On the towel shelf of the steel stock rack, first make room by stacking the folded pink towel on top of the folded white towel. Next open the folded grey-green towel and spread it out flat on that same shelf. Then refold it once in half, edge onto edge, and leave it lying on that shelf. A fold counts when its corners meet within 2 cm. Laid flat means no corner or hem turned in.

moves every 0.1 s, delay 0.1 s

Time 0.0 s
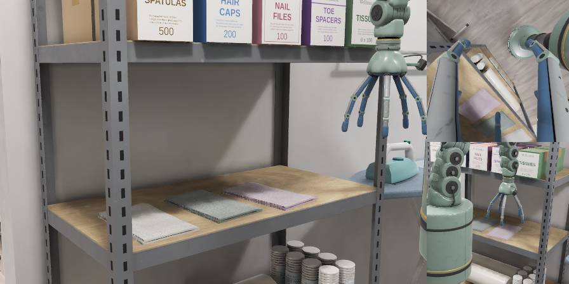C509 R609537567500600500420500440182t500400692i595469692m559581692r441581692l405469692e617410546

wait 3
Re501501498
R500499500
Re502502495
Re502503495
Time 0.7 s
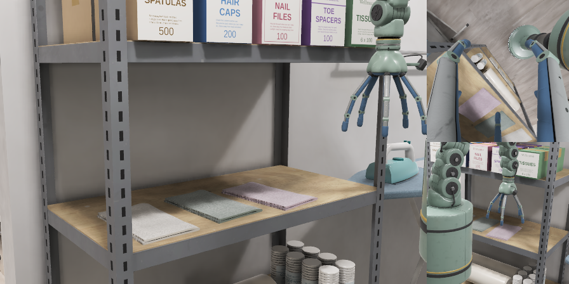C509 R609536567500600500420500440182t500400692i595469692m559581692r441581692l405469692e617410545

Re502504494
Re502503494
Re502504494
Re503504493
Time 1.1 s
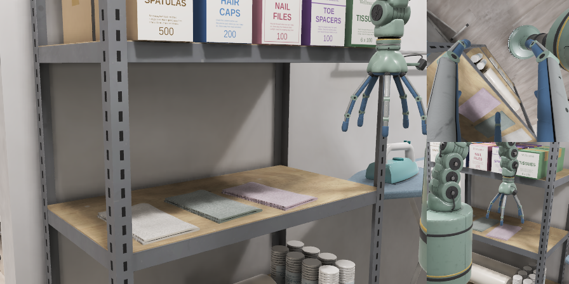C509 R609536566500600500420500440182t500400692i595469692m559581692r441581692l405469692e618412543

Re503505492
Re503506491
Re503507490
Re504508490
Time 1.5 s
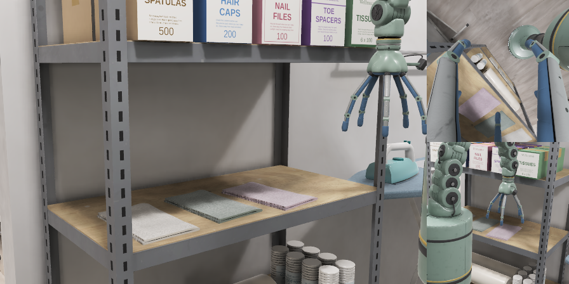C509 R609536566500600500420500440182t500400692i595469692m559581692r441581692l405469692e619414539

Re504509490
Re504509490
Re503509490
Re503510491
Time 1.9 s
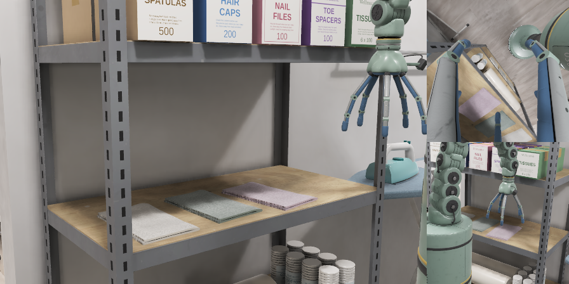C509 R609536567500600501420500440182t500400692i595469692m559581692r441581692l405469692e621418535

Re503511492
Re503511492
Re503511492
Re503511492
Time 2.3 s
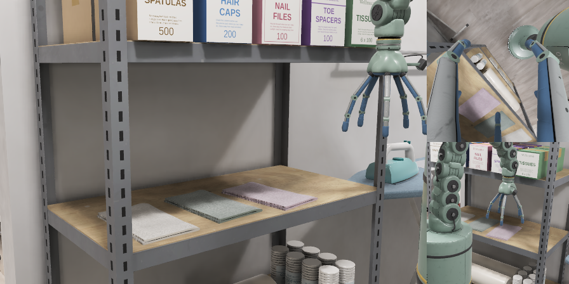C509 R609536566500600500420500440182t500400692i595469692m559581692r441581692l405469692e623422530

Re502511492
R500500500e502512493
Re502513493
Re502513493
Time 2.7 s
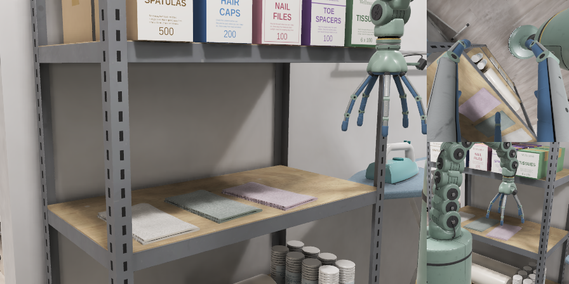C509 R609536567500600500420500440182t500400692i595469692m559581692r441581692l405469692e624427527

Re502513494
Re502513495
Re501513495
Re501513495
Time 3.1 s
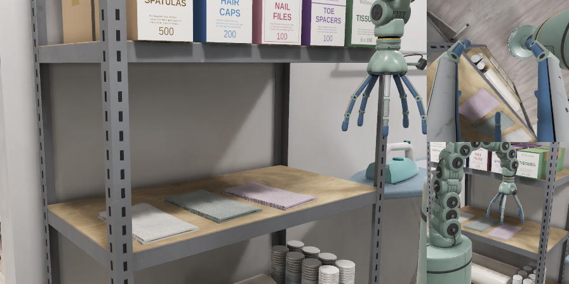C509 R609536567500600500420500440182t500400692i595469692m559581692r441581692l405469692e625432523

Re501513495
Re501514496
R500501500e501515496
Re500514496
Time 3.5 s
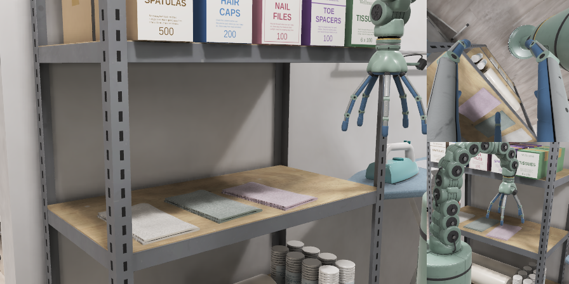C509 R609536566500600500420500440182t500400692i595469692m559581692r441581692l405469692e625438521

Re500511497
Re500509498
Re500508499
R500501500e500507499
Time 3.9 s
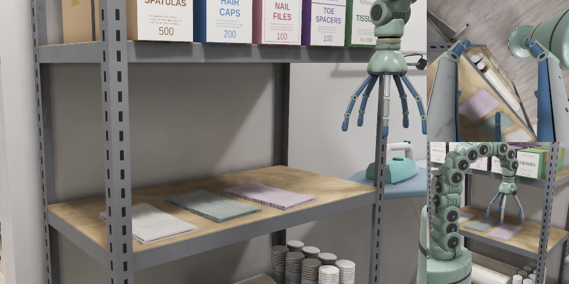C509 R609536566500600500420500440182t500400692i595469692m559581692r441581692l405469692e625443519

R500501500e500506499
Re500505500
hold
hold
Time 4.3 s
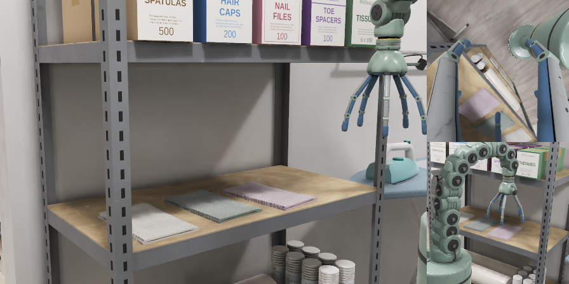C509 R609536567500600500420500440182t500400692i595469692m559581692r441581692l405469692e626445519

Re499502500
hold
hold
hold
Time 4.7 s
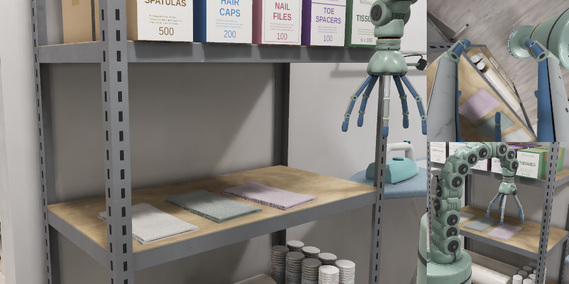C509 R609536566500600500420500440182t500400692i595469692m559581692r441581692l405469692e625446519

hold
R500502500
R500506500e500506500
R500513500e500513500
R500520500e500519500
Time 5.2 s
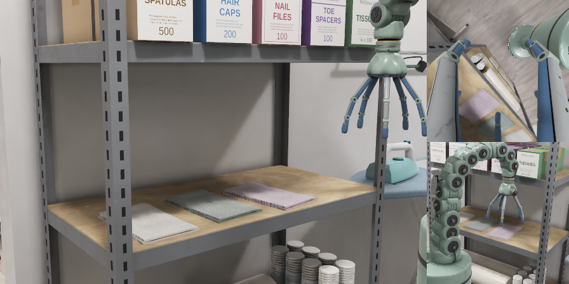C509 R609538567500600500420500440182t500400692i595469692m559581692r441581692l405469692e625447519

R500525500e500522501
R500525500e501522501
R500521500e501521500
R500520500e500521499
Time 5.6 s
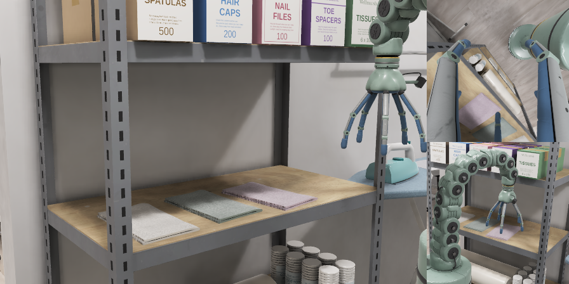C509 R609549567500600500420500440182t500400692i595469692m559581692r441581692l405469692e625456519

R500522500e500522500
R500522500e500522500
R500522500e500521500
R500519500e500520500
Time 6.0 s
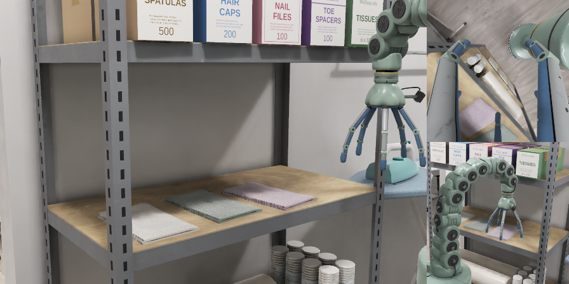C509 R609558567500600500420500440182t500400692i595469692m559581692r441581692l405469692e625465519

R500518500e500520499
R500515500e500519499
R500509500e500512499
hold
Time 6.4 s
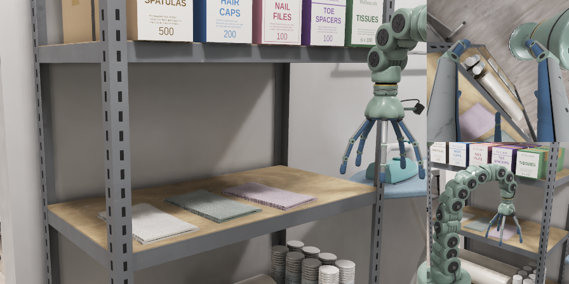C509 R609565567500600500420500440182t500400692i595469692m559581692r441581692l405469692e625474519

hold
R500501500
hold
hold
R496501501500501501500t500506500i494502500m497495500r503495500l506502500
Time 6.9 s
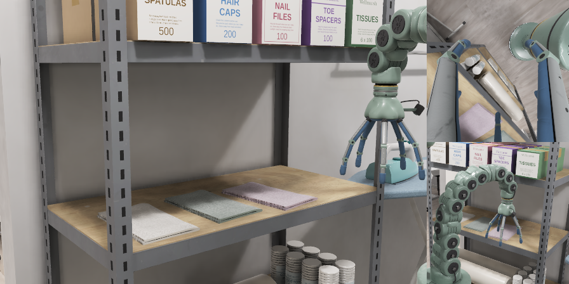C509 R609565567500600500420500440182t500400692i595469692m559581692r441581692l405469692e625475519

R491501502501504503500t500512500i489504500m493491500r507491500l511504500
R482501504503508506500t500511500i489503500m493491500r507491500l511503500
R473501506504511509500t500508500i490503500m494491500r506491500l510503500
R468502507505512511500t500505500i490503500m494491500r506491500l510503500
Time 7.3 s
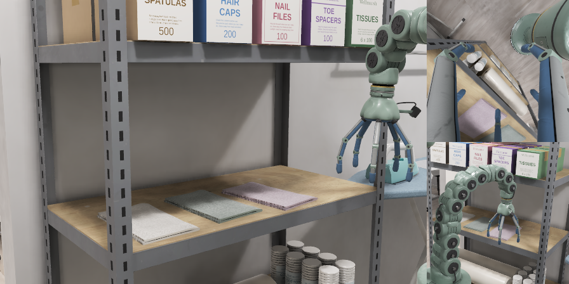C509 R603566568494600503415497447162t500412692i583473692m551571692r449571692l417473692e625475519

R467502508505513512500t500505500i491503500m494492500r506492500l509503500
R468501506505514512500t500506500i496501500m498497500r502497500l504501500
R468502505505514512500t500507500i497501500m498498500r502498500l503501500
R469502503505514511500t500505501i487504501m492489501r508489501l513504501
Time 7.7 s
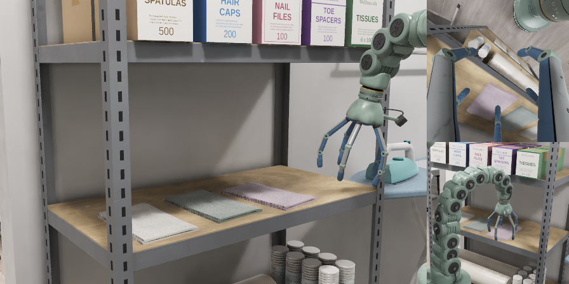C509 R588566572479597512408485464144t500420692i574476692m546563692r454563692l426476692e624476517

R472502502505513511500t500498500i499500500m499499500r501499500l501500500
R474503500505513512500t500499500i501500500m500501500r500501500l499500500
R476502499505514512500t500502499i506498499m504505499r496505499l494498499
R476502499506514512500
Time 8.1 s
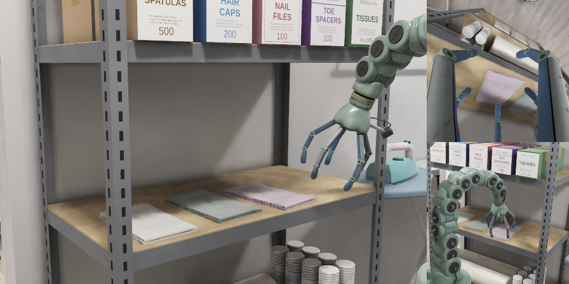C509 R575567573468591525406472481138t500422692i570477692m543560692r457560692l430477692e623477511

R476503498505513512500
R476503497505513511500
R476502497505514511500
R479502496505512510500
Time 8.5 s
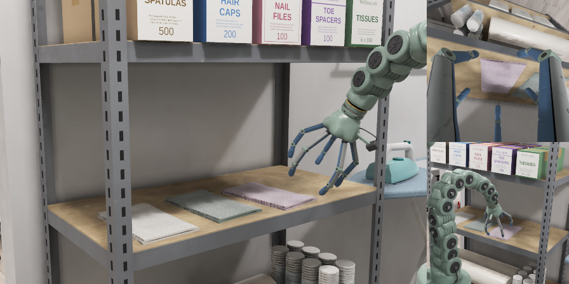C509 R564568574460583538409458497139t500425691i572477691m545561692r455561691l428477691e620478504

R483502498504509509500
R489502498502506506500
R496501499
hold
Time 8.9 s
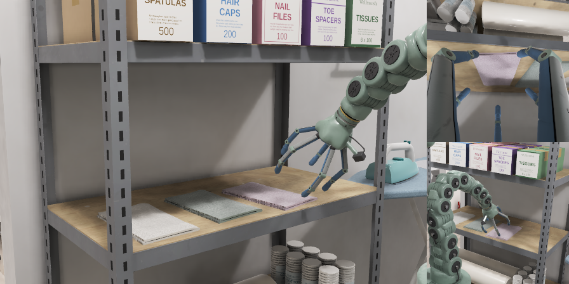C509 R558568573457577547415448506139t500425691i572477691m545561691r455561691l428477691e616480498

hold
R500500501
R497501504
R493501508
R486502516499501499500
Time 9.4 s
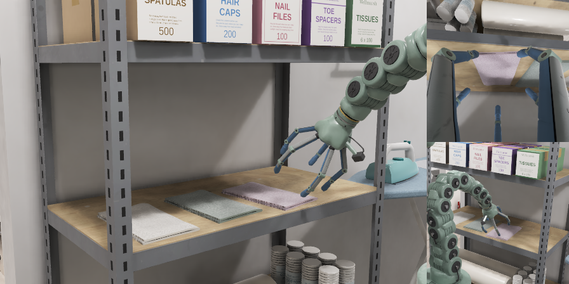C509 R557568574456577547415448506139t500425691i572477691m545561691r455561691l428477691e616481499

R481503522498501498500
R478504526498501498500
R480504525498501499500
R484505520
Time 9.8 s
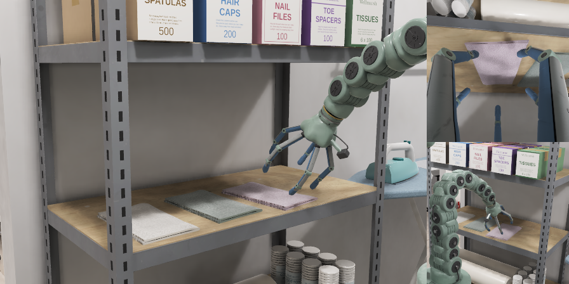C509 R550569582459579546414450509139t500425691i572477691m545561691r455561691l428477691e606482507

R490509512500501500500
R494510507
R495512504500500500500
R497511503
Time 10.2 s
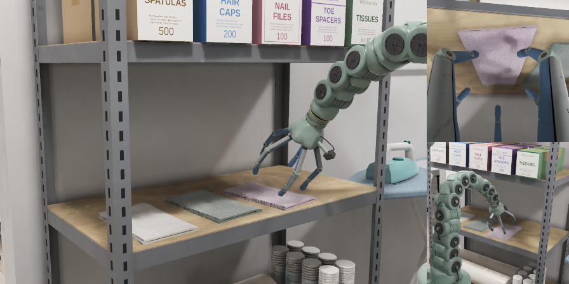C509 R545572589461580545413451510139t500425691i572477691m545561691r455561691l428477691e600484514

R499509501
R503505497501501500500
R508501493501502500500
R512501488500503500500
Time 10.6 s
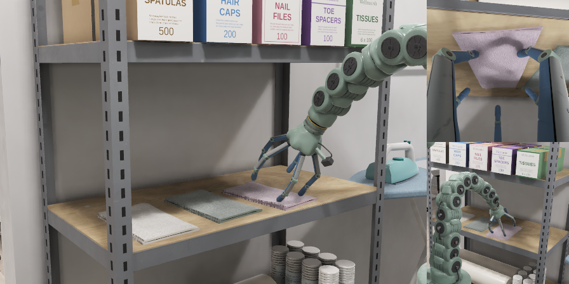C509 R545576589461580546413451511139t500425691i572477691m545561691r455561691l428477691e599486515

R515501485499504500500
R512500486500504500500t500499500
R509500490500503500500
R505501495
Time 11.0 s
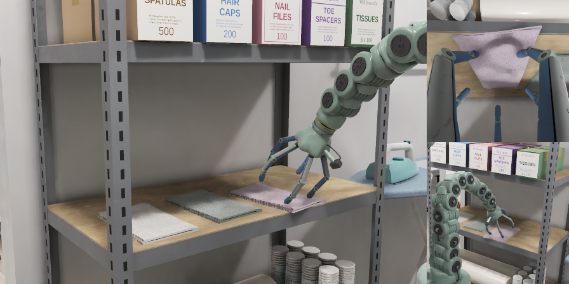C509 R550576584463579548414451515139t500425691i571477691m545561691r455561691l428477691e602485508

hold
hold
hold
Ri501500500
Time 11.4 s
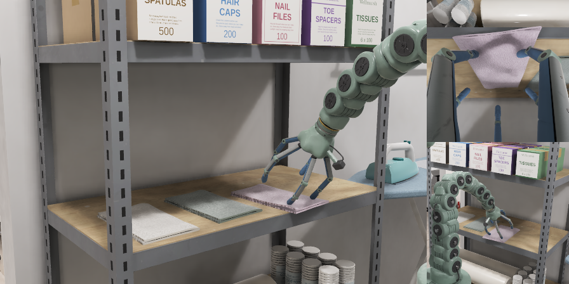C509 R551576582463580548414451516139t500425691i571477691m545561691r455561691l428477691e603485507

Ri502500500
hold
Re504500503
hold
R500499500t500499500e507499504
R500495499e507497503
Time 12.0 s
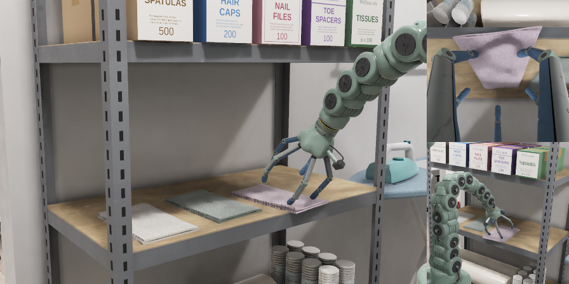C509 R551576582463580548414451516139t500425691i572477692m545561691r455561691l428477691e604485508

R501490499e506495499
R502488497i499500500e505494494
R505489494500501500500i499500500e506495491
R508492489498504502500e507496487
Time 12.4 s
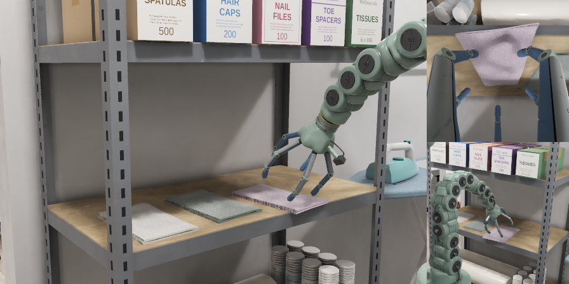C509 R552573582463580548414451516139t500424692i573476692m545561691r455561691l428477691e606483507

R510495486495508504500t500501500e507496485
R511500484494511505500
R511503483493513506500
R511504483492515507500
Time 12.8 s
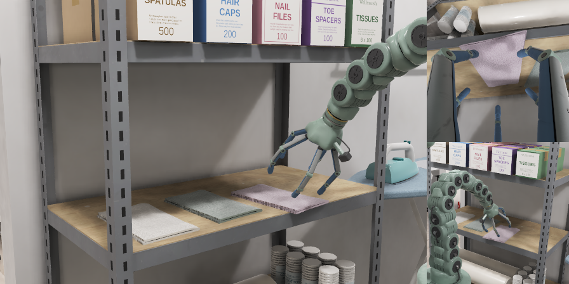C509 R556571576464580548419448528139t500424691i572477691m545561691r455561691l428477691e609481501

R512504483492515508500
R511505483492514507500
R511505483492514507500
R509506486492514507500
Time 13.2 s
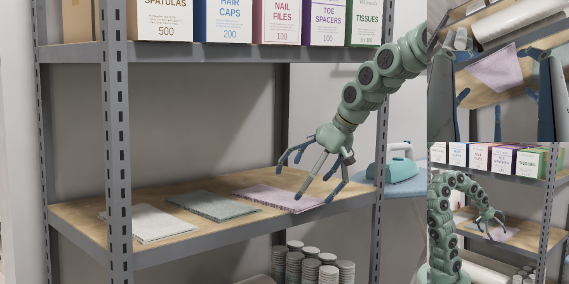C509 R561573568465582546434444550139t500425691i572477691m545561691r455561691l428477691e612481494

R509509488493514506500
R506519491495509504500
R503527494
R501534498
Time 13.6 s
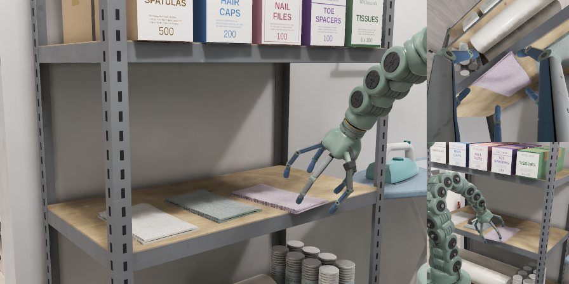C509 R565578563466583545450444566139t500425691i572477691m545561691r455561691l428477691e613483490

R499536501
R495527506
R492515511
R491507512
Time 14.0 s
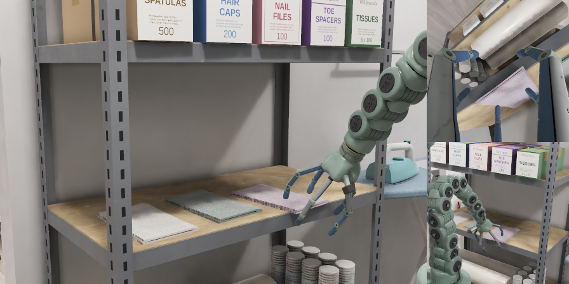C509 R564591564466583544450444566139t500425691i572477691m545561691r455561691l428477691e610487499

R492501510
R495499506
hold
hold
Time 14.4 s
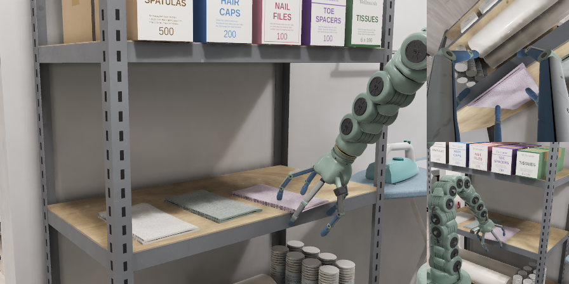C509 R561593568466583544450444566139t500425691i572477691m545561691r455561691l428477691e607488504

hold
Rt500502500i497501500m498498500r502498500l503501500
R500499499t500505500i495502500m497496500r503496500l505502500
R501498499m497496500r503496500
R501497499i495502500m497496500r503496500l505502500
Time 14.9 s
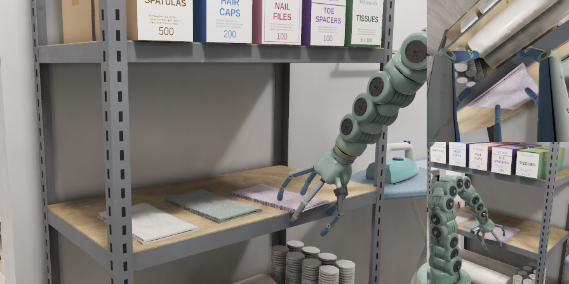C509 R561593568466583545450444566134t500427691i569477691m543559691r457559691l431477691e607488503

R501498499t500501500i495502500m497496500r503496500l505502500
R500498499t500502500i495502500m497496500r503496500l505502500
R500498499t500503500i495502500m497496500r503496500l505502500
R501498500t500504500i495502500m497496500r503496500l505502500
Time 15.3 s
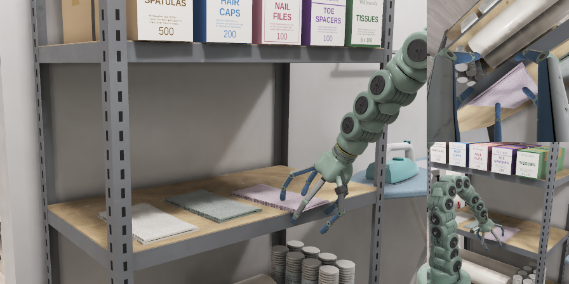C509 R561592567466583544450444566123t500430691i563479691m539554691r461554691l437479691e607488502

R501498500t500504500i495502500m497496500r503496500l505502500
R501497499t500504500i495502500m497496500r503496500l505502500
Rt500504500i495502500m497496500r503496500l505502500
R500498500t500504500i495502500m497496500r503496500l505502500
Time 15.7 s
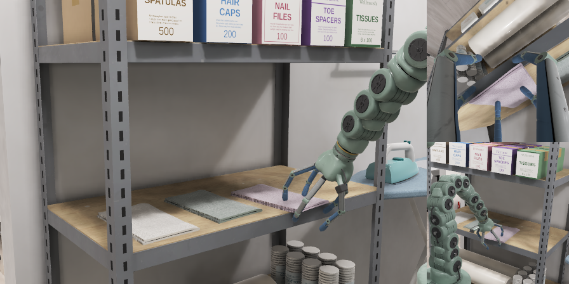C509 R561591567466583544450444566112t500435691i557481691m536549691r464549691l443482691e608488502

R500498500t500504500i495502500m497496500r503496500l505502500
R501497499t500504500i495502500m497496500r503496500l505502500
Rt500505500i495502500m497496500r503496500l505502500
R501498500t500505500i495502500m497496500r503496500l505502500
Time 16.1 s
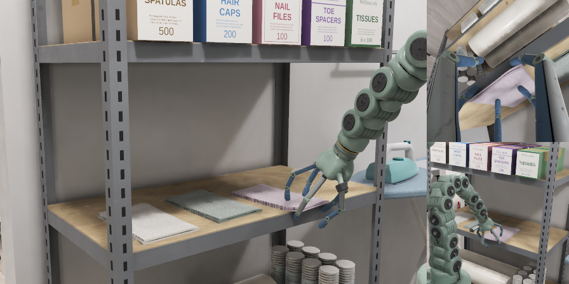C509 R562590567466583544450444566100t500441691i551484691m532544691r468544691l449484691e608487501

R501498500t500505500i495502500m497496500r503496500l505502500
R500497499t500505500i495502500m497496500r503496500l505502500
R500498499t500505500i495502500m497496500r503496500l505502500
R501498499t500505500i495502500m497496500r503496500l505502500
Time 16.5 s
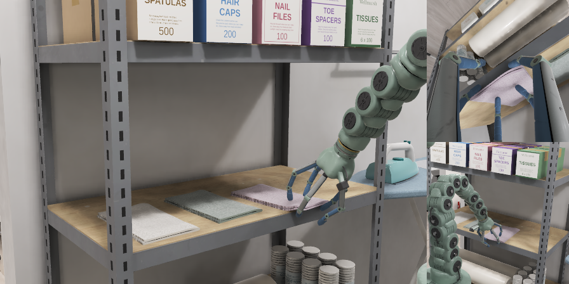C509 R562589567466583545450444566087t500447691i544486691m528539691r472539691l456486691e609487500

R501498499t500505500i495502500m497496500r503496500l505502500
Rt500505500i495502500m497496500r503496500l505502500
R500499499t500505500i495502500m497496500r503496500l505502500
R501498499t500505500i495502500m497496500r503496500l505502500
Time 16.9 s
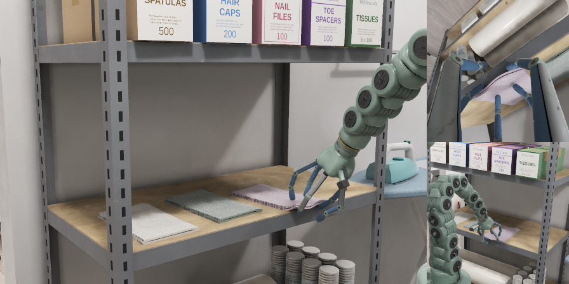C509 R562588566466583545450444566075t500454691i538488692m525534691r475534691l462488691e609486499

R501498499t500505500i495502500m497496500r503496500l505502500
R500498500t500505500i495502500m497496500r503496500l505502500
R500498500t500505500i495502500m497496500r503496500l505502500
R501498499t500505500i495502500m497496500r503496500l505502500
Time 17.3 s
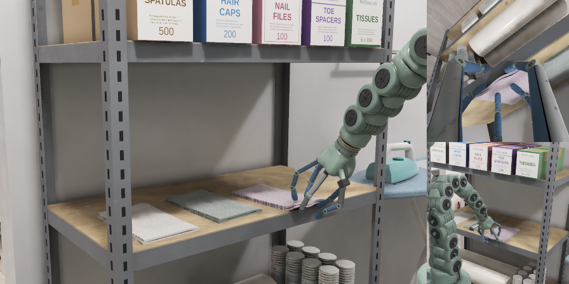C509 R562587566466583545450444566062t500461691i532490691m521529691r479529691l468490691e609486498

R501498499t500505500i495502500m497496500r503496500l505502500
Rt500505500i495502500m497496500r503496500l505502500
R500498500t500505500i495502500m497496500r503496500l505502500
R500498500t500505500i495502500m497496500r503496500l505502500
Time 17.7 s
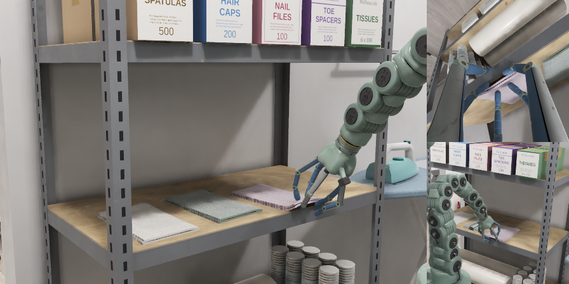C509 R562586566466583545450444566049t500467691i525492691m517524691r483524691l475492691e610486498

R500498500t500505500i495502500m497496500r503496500l505502500
R499497501t500505500i495502500m497496500r503496500l505502500
R498492502501500501500t500505500i495502500m497496500r503496500l505502500
R497488504503500502500t500505500i495502500m497496500r503496500l505502500
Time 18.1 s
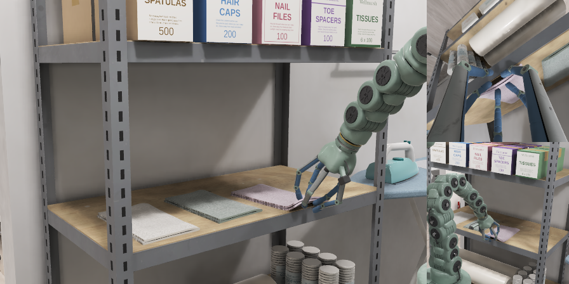C509 R562585566466583544450444566036t500474691i519494692m514519691r486519691l481494692e610485497

R496481506504500503500t500505500i495502500m497496500r503496500l505502500
R494476507505500504500t500505500i495502500m497496500r503496500l505502500
R495478507504500503500t500505500i494502500m497496500r503496500l505502500
R496484505503500502500t500505500i494502499m496495499r503495499l506502499
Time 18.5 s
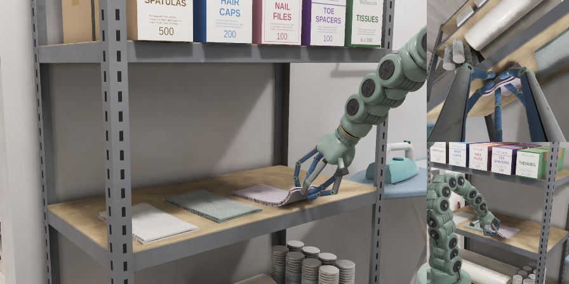C509 R560578568463579549452439563025t500481691i514496692m511515692r489515692l486496692e612484494

R498491503502500502500t500505500i493502499m496494499r504495499l507502499
R499497501t500505500i493502499m495494499r504494499l508503499
Rt500505500i492503499l504501498
Rt500505500i491503498m498497498r505493499
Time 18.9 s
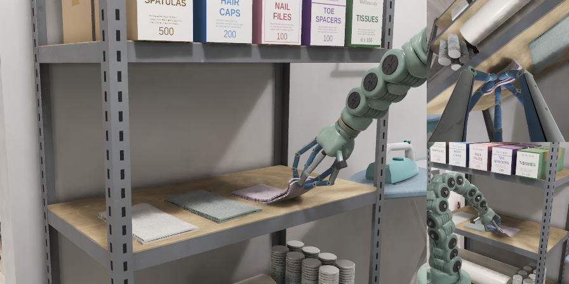C509 R559573570461577551454436561018t500488691i512496693m510514693r491513693l487496694e613483493

Rt500505500i496501498
Rt500505500r502497498
Rt500505500i497501498
Rt500505500m498497499
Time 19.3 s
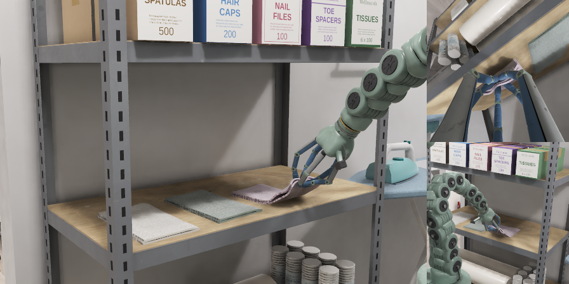C509 R559573570461577551454436561014t500494692i511497693m511515693r491512693l486496693e613483493

Rt500506500l503501499
Rt500504499i493502498m496495498r504495498l506502498
Rt500516492i476508489m485480490r515480490l524508490
Rt500527484i461513478m476466480r524466479l539513479
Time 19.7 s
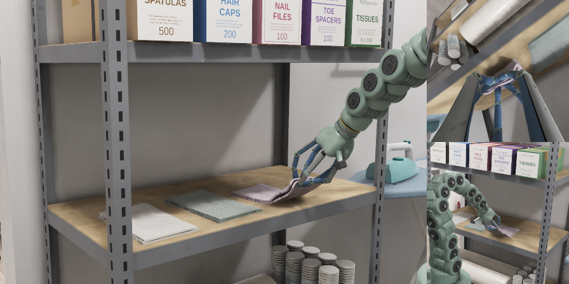C509 R559573570461577551454436561012t500497693i509497693m511514693r491512693l487496693e613483493

Rt500533480i454515471m471460473r529460472l546515472
hold
hold
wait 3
Re502500501
